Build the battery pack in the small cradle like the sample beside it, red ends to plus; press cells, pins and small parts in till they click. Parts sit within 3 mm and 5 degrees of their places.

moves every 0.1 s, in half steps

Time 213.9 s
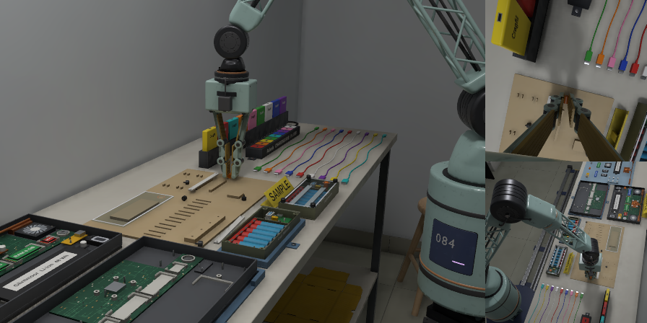C516 R494614616501600500595499469011e563434609

R500506500500504500510
R500500500501502501508
R500500500
hold
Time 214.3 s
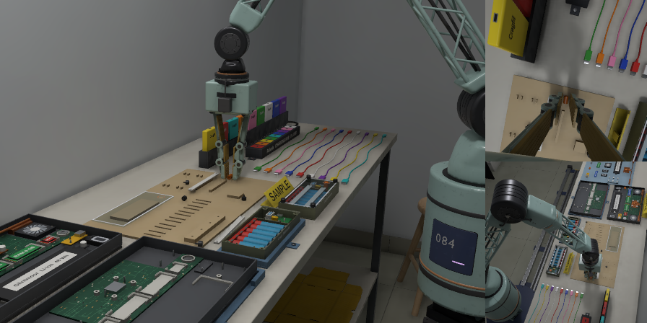C516 R494614617500600500595500468019e563434609

hold
hold
hold
R499486501490500496500
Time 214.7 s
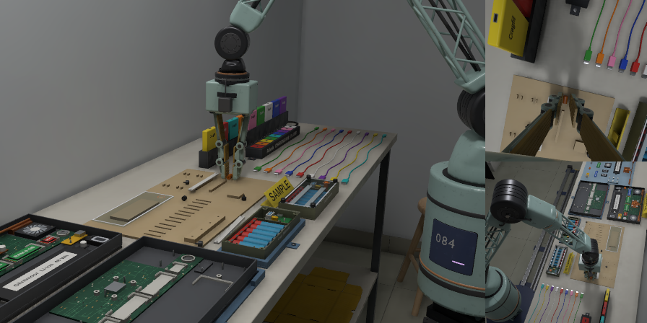C516 R494614616501600499595499468019e563434609

R499472504479498490500
R497474508469498486500
R496484507459500484500
R496488507448500490500
